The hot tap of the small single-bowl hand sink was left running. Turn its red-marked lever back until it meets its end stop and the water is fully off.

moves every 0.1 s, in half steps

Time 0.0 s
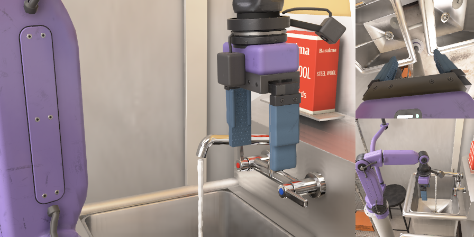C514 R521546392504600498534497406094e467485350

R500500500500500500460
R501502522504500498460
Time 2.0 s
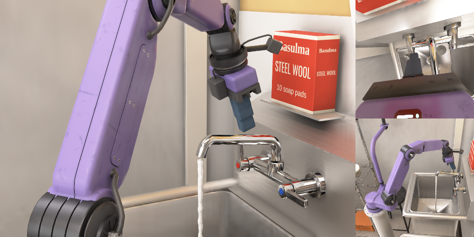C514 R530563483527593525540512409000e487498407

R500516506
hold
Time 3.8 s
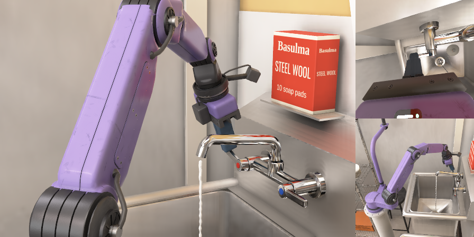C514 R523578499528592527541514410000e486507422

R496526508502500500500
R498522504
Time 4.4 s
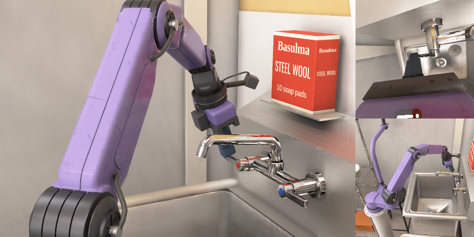C514 R522581500528592528541515410000e486509423

R496484498
R490456494500500502540
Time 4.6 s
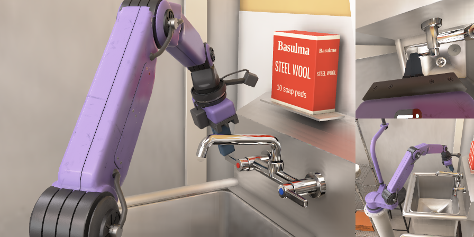C514 R522579500528592528541515410000e486508423

R480430491500500502540
R471418485498500502540
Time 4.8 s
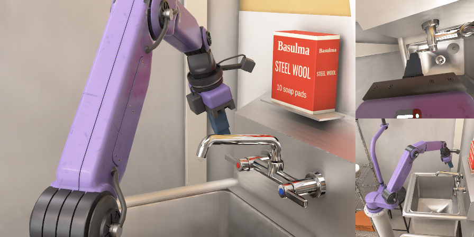C514 R519570499527592527541515410000e484505421

R463416482500500502540
R457420480500500500540
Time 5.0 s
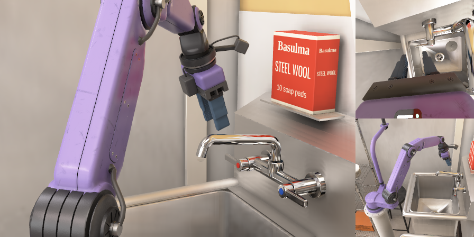C514 R516563497527592528540515410040e482501417

R457434482500500500540
R465452486500500502539
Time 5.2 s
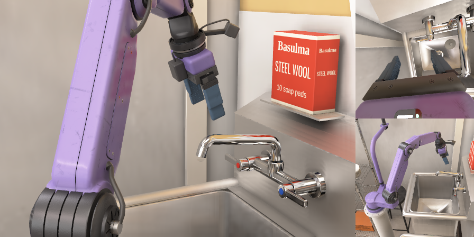C514 R510554494527592528540515410092e479498414

R482476491
R494492498
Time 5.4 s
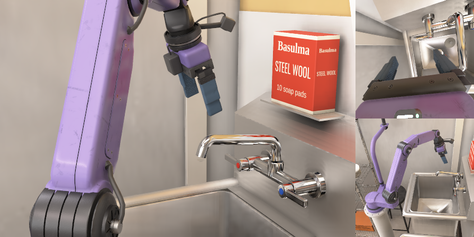C514 R509552494526593528540516410094e478497412

hold
hold
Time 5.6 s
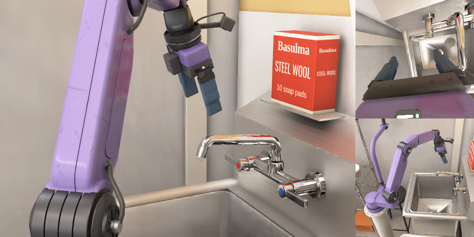C514 R509552494526593528541516410094e478497412

hold
hold
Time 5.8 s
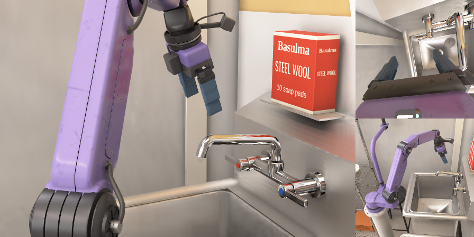C514 R509552494526593528541516410094e478497413

hold
hold
